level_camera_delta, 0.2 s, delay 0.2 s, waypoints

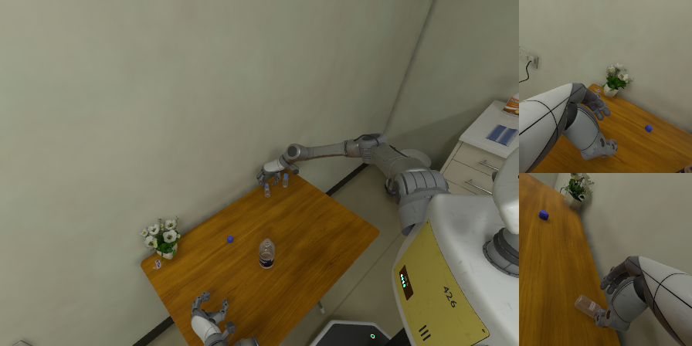R 45 943 955, -9 99 6, -100 -9 -3, 41, tips 14 22 134, 26 79 135, 6 79 135, -11 43 71. L -146 894 358, 23 52 82, 96 0 -27, 46, tips 14 -20 134, 25 -81 135, 7 -82 135, -11 -44 71. Camera 1017, 0 67 74, 100 0 0

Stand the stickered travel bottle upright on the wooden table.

R495525503500501500501t500500500i500501500m500500500r500500500 L500500500500500500501t500500500i500500500m500499501r500501500
